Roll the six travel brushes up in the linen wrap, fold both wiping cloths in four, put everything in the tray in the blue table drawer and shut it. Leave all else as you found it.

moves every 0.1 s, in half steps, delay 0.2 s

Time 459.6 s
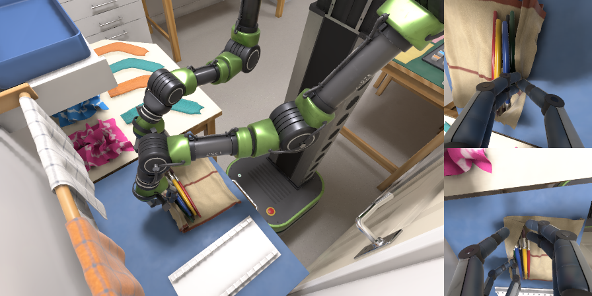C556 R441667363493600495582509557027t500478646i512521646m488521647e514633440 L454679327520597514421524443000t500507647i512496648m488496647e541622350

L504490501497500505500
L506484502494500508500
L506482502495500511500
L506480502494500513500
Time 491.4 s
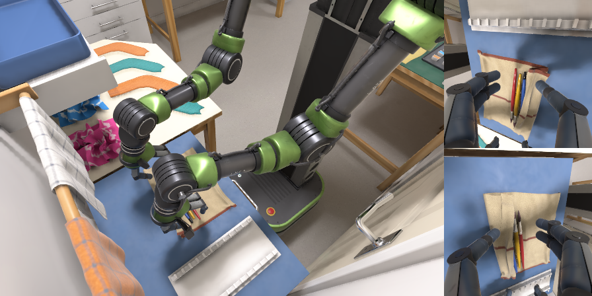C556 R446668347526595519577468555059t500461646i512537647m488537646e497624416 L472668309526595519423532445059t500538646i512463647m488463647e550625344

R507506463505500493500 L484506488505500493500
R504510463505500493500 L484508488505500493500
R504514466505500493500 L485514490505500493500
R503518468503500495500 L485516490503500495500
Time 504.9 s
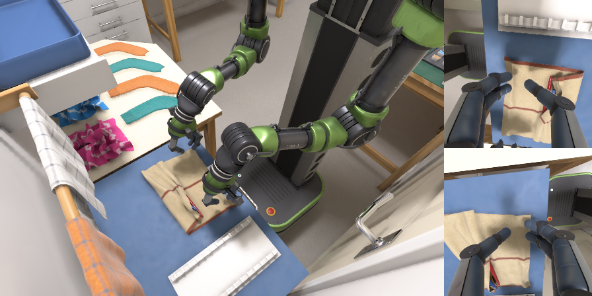C556 R466675371500600500581500558023t500480645i512519647m488519646e525634454 L496674325503600502419504442020t500519646i512482646m488482647e589634361

R504524501 L510532503
R502520501 L503528502499500502500
R500516500 L502520501
L502510501
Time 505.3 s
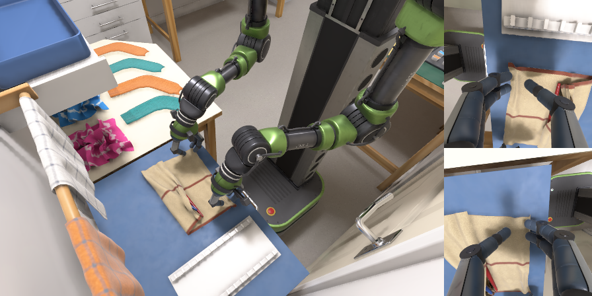C556 R467679371500600500581500558023t500480645i512519647m488519646e525634455 L499679326500600500419500442020t500519646i512482646m488482647e594634363

hold
hold
hold
R503504502 L502504501
R503510502 L502510501
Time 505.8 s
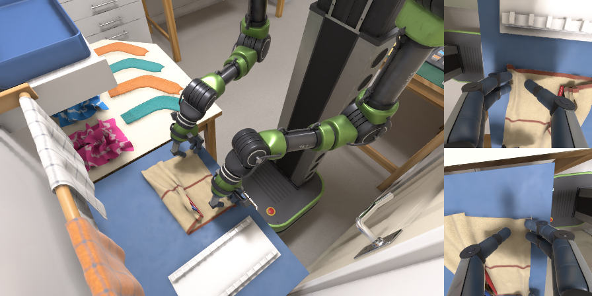C556 R467681371500600500581500558023t500480645i512519647m488519646e525634455 L499681326500600500419500442020t500519646i512482646m488482647e595634363

R502514501 L502514501
R502512501 L502512501
R502508501 L502508501
R502504501
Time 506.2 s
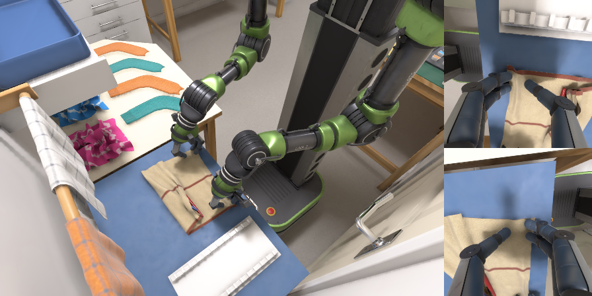C556 R467683371500600500581500558023t500480645i512519647m488519646e525634455 L499683326500600500419500442020t500519646i512482646m488482647e595634363

L502504501
Ri500501500
hold
Li500500501
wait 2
Rt500504500i500496500m500496500 Lt500496500i500505500m500505500
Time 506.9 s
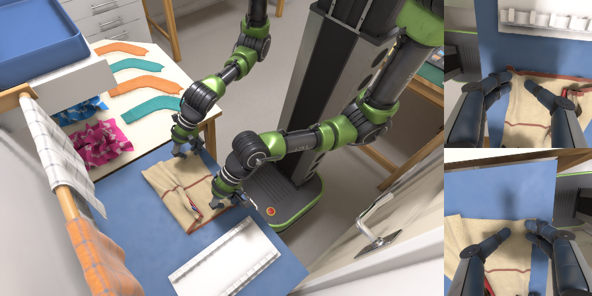C556 R467683371500600500581500558023t500480645i512519646m488519646e525634455 L499683326500600499419500442020t500519645i512482646m488482647e595634363

hold
Rt500504500m500496500 Lt500495500i500505500m500505500
Rt500504500i500496500m500496500 Lt500496500i500504500m500505500
Rt500504500i500496500m500496500 Lt500496500i500504500m500505500
Rt500504500m500496500 Lt500496500i500504500m500505500
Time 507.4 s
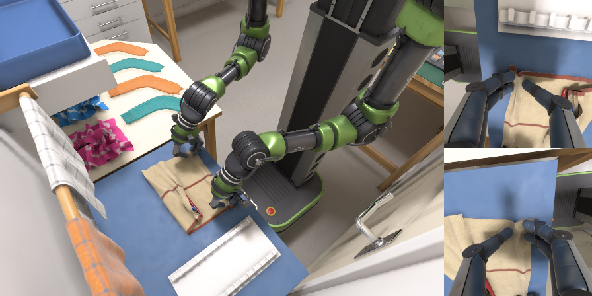C556 R467683371500600500581500558015t500484645i512515646m488516646e525634455 L499683326500600499419500442010t500514645i512488646m488487647e595634363

Rt500504500i500496500m500496500 Lt500496501i500504501m500505500
Rt500504501i500496501m500496501 Lt500496501i500504501m500505500
Rt500504501m500496501 Lt500495500i500504500m500505500
Rt500504500i500496500m500496500 Lt500494500i500505500m500506500
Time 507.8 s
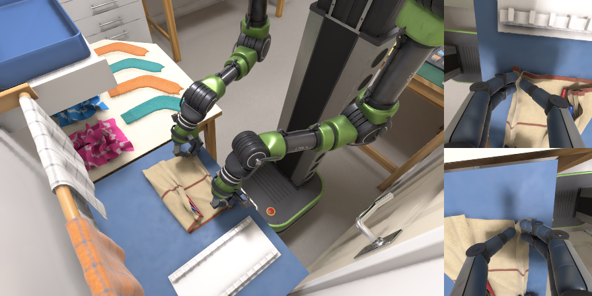C556 R467683371500600500581500558005t500489645i512510646m488510646e525634455 L499683326500600499419500442000t500510646i512492647m488493647e595634363

R500504503t500506500i500495500m500494500 Lt500494500i500506500m500506500
Rt500506500i500495500m500494500 Lt500499499
Rt500506500i500495500 Lt500494497i500504498m500506497
Rt500500499i500494499m500493499 Lt500486494i500509496m500511495
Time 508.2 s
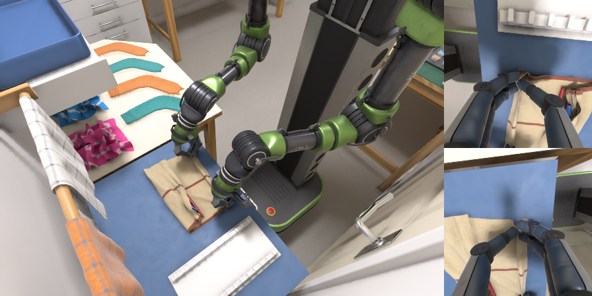C556 R467683371500600500581500558000t500493646i512507647m488507647e525634455 L499682326500600499419499442000t500508647i512495648m488495649e595634363

Rt500507497i500495498m500494498 Lt500480491i500513494m500515493
Rt500513494i500490496m500489495 Lt500479490i500514493m500516492
Rt500520491i500487494m500486493
Rt500521490i500486493m500485493
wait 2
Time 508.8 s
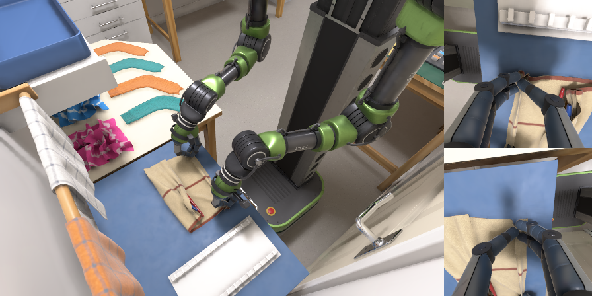C556 R467683371500600500581500558000t500493647i512505647m488505648e525634455 L499683326500600499419499442000t500507646i512495647m488496648e595634363

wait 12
R500502503 L503502502
R500498503 L503500500
R499492502 L503492500
R497486500 L501486498
R497480500499500502500 L500480497
R497478500 L500478497499500502500
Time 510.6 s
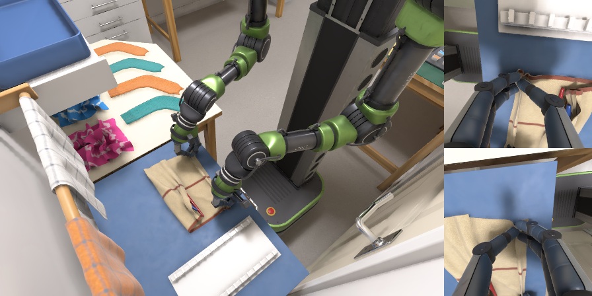C556 R466682371500600500581500558000t500494647i512505647m488505648e525634455 L499682326500600500419500442000t500507646i512495647m488496648e595634363

R496476499498500503500 L498476496498500503500
R494476498498500503500 L497476498
R494478498497500505500 L495476497497500505500
R494478498497500505500 L495478497497500505500
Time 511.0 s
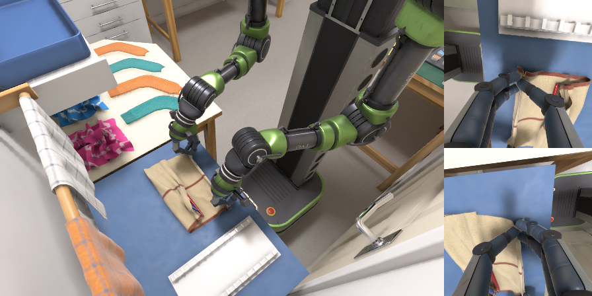C556 R466678371499600499581502558000t500494647i512505647m488505648e525634455 L498678325499600499419499442000t500507646i512495647m488496648e594634363

R494478498498500506500 L496478495497500505500
R494478498499500504500 L495478494497500505500
R492480494498500503500 L493480493
R490480493498500503500 L490480493498500503500
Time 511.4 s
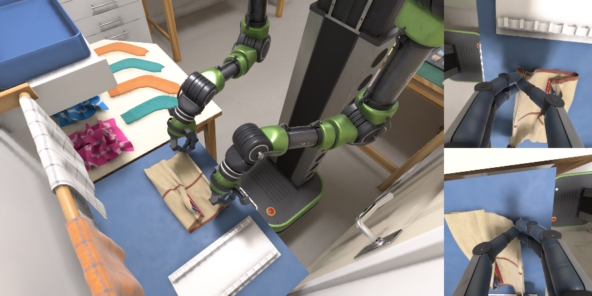C556 R464674370496600497581505558000t500494647i512505647m488505648e525634455 L497674324496600497419495442000t500507646i512495647m488496648e594634363

R489480495498500503500 L490480493
R489480495 L490480493
R489482495499500502500 L490482493499500502500
R489482492 L489482492
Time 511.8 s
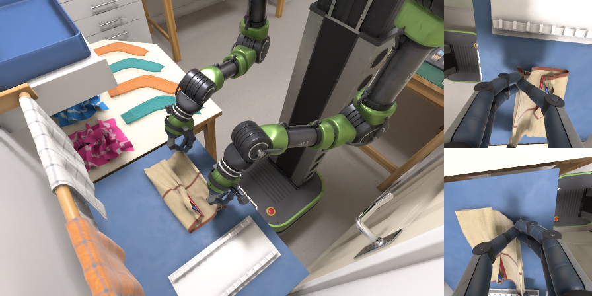C556 R462671369494600496581507558000t500494647i512505647m488505648e524634453 L495671323494600496419493442000t500507646i512495647m488496648e593634362

R489482492 L490482490
R487482491 L488482489
R486484492 L487484491
R486484492 L487484491
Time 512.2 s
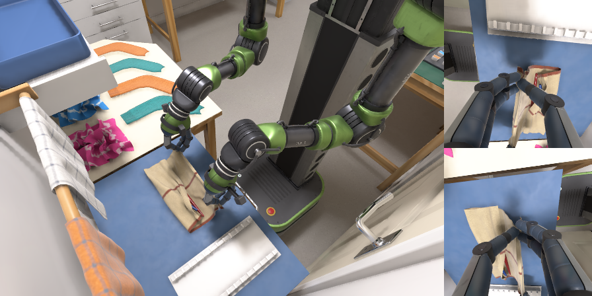C556 R460668367494600495581508558000t500494647i512505647m488505648e523634451 L493668321494600496419492442000t500507646i512495647m488496648e590634361

R486486492501500498500 L487486491501500498500
R485486490 L485484490
R485486490502500497500 L485486490502500497500
R484486491505500496500 L485486487502500497500
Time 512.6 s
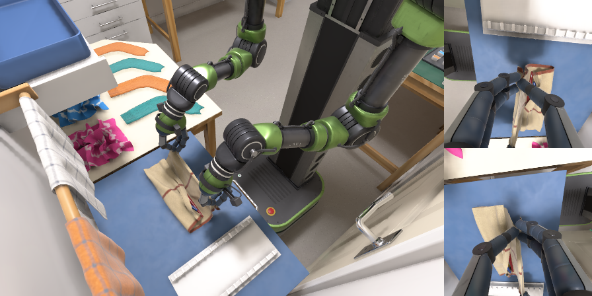C556 R457665365495600496581507558000t500494647i512505647m488505648e521634448 L490665319494600496419493442000t500507646i512495647m488496648e586634360

R483486490505500496500 L485486487503500495500
R484486488503500495500 L485486490503500495500
R485488490 L485486490503500495500
R486488492502500497500 L487488491503500495500
